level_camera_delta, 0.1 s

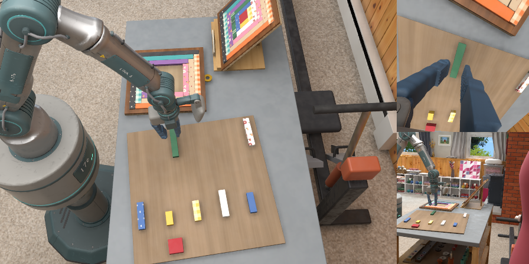R -115 1077 596, 7 100 2, 99 -7 15, 28. Base. Camera 1163, -3 88 48, 100 4 0

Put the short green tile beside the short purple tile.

R501504499499500499500 B500500500
